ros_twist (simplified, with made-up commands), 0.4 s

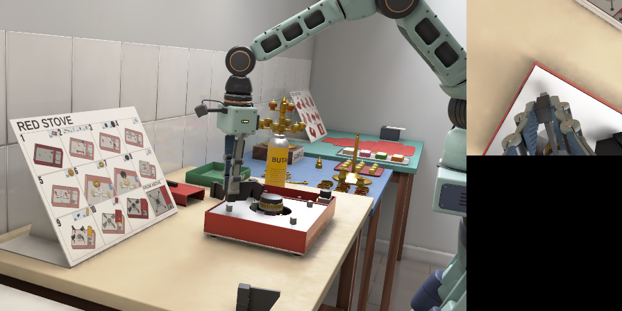R 536 281 947, 0 0 -100, 72 -69 0, 18. Base. Camera 110 1331 1236, 37 -91 -19, -92 -39 8

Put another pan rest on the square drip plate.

twist: {linear: {x: 0.001, y: 0.000, z: -0.022}, angular: {x: 0.00, y: -0.02, z: 0.00}}
gripper: {position: 0.009}
cmd_vel: {linear: {x: 0.000, y: 0.000}, angular: {z: 0.000}}
